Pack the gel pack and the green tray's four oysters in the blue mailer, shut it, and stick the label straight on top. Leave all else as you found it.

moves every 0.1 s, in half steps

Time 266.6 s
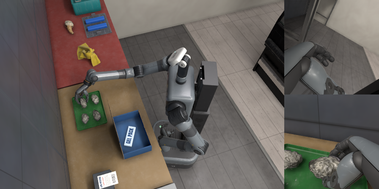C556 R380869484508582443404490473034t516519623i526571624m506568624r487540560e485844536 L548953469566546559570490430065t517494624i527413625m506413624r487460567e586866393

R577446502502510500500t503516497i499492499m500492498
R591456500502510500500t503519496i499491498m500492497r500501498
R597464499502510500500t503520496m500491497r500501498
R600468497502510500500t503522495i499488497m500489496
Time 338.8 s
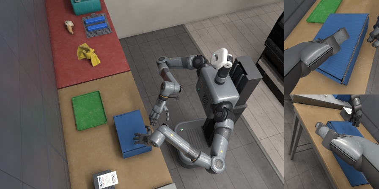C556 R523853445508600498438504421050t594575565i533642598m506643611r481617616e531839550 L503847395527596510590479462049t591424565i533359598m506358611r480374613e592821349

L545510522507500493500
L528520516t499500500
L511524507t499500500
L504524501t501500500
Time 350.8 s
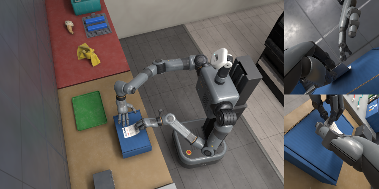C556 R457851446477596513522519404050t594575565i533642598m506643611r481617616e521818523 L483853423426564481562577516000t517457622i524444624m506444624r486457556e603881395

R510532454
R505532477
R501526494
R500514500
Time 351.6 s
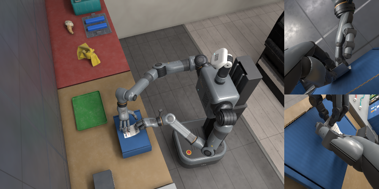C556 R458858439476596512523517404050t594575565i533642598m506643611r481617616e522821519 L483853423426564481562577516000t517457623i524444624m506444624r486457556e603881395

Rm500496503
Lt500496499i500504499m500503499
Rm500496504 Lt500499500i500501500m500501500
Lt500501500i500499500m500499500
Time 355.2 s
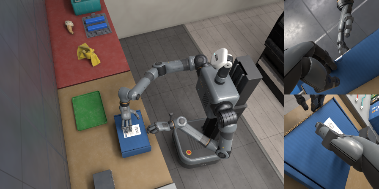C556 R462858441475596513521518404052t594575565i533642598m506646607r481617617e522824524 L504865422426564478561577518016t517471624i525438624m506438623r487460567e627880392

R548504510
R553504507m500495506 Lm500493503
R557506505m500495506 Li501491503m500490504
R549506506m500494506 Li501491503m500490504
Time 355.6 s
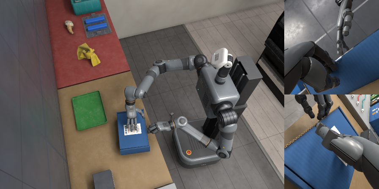C556 R472858443475596512520517404050t594575565i533642598m506642612r481616617e523827532 L504866422426564478561577518017t517471624i525439624m506436625r487460567e628880392

R538508511e503504526 Li501493502
R538508513m500497502 L496498499
R534508512m500502497 L507486495
R526506511m500505494 L521466487m500497501
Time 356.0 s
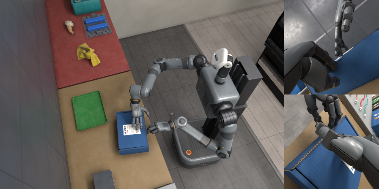C556 R480858446475596511522517404050t594575565i533642598m506642612r481617617e525829538 L505865421426564479561577518021t517471624i525435625m506432626r487460567e628880391

R515492506m500505494 L525446475i500496500m500502499
R506470501m500502497 L521434463i500502499m500504498
R498452502m500498501 L496440452i500504499m500504498e480490472
R493448511m500496504 L467454446498498500500m500503499e460490471
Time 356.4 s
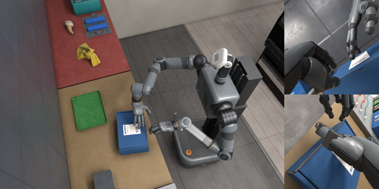C556 R482852447475596512523518404052t594575565i533642598m506646607r481617617e524827539 L508852413426564479562577518020t517471624i525434625m506435625r487460567e628878387

R481450539 L449472436500498500500e458488469
R471460568 L448486428501498496500i500501500
R463470588m500499501 L459484421503500490500
R460478596 L472476413504500485500
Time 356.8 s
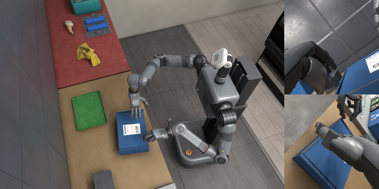C556 R476843460475596512523518404050t594575565i533642598m506643610r481617616e525823546 L497848398429567479565574519018t517471624i525436625m506436625r487460567e619875379

R462484594 L489468415506500481500e482456440
R465486585 L502466425506500481500e490452441
R473490568 L511468444504500485500
R480492549 L513476464502500488500
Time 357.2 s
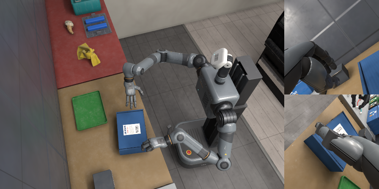C556 R469840478476596512523518404050t594575565i533642598m506642611r481617616e528821555 L497841382438577482574564521018t517471624i525436625m506437625r487460567e617865367

R489494526 L508488483
L503498494502500498500
L500500498
L500500500
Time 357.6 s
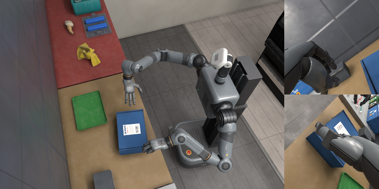C556 R467840482476596513523518404050t594575565i533642598m506642611r481617616e528821556 L498839379441579483576561522018t517471624i525436625m506437625r487460567e617864365

R500500500 Lt500502500i500498500m500497500
Lt500507500i501492500m500492500
Lt500513500i501487500m500487500
Lt500516500i502484500m500484500
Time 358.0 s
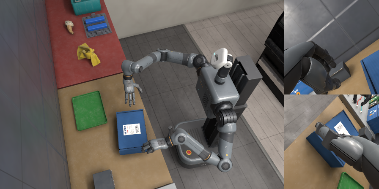C556 R467840482476596513523518404050t594575565i533642598m506642611r481617616e528821556 L498840379441579483576561522032t517477624i526429625m506429625r487460567e617864366

Lt500518500i502483500m500483500
Lt500514500i501487500m500486500
Lm500492500
hold
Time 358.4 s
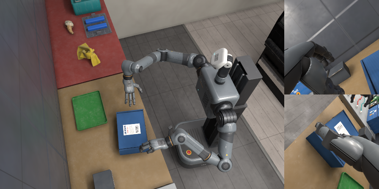C556 R467840482476596513523518404050t594575565i533642598m506642611r481617616e528821556 L498840379441579483576561522068t517495624i527411625m506411625r487460567e617864366

hold
hold
hold
hold
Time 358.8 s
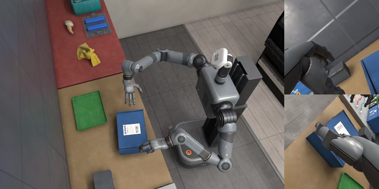C556 R467840482476596513523518404050t594575565i533642598m506642611r481617616e528821556 L498840379441579483576561522070t517496624i527411625m506410625r487460567e617864366

hold
hold
hold
hold
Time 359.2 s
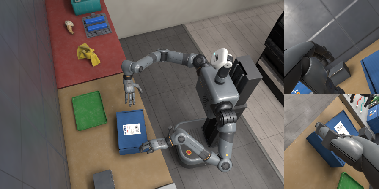C556 R467840482476596513523518404050t594575565i533642598m506642611r481617616e528821556 L498840379441579483576561522070t517497624i527411625m506410625r487460567e617864366

done
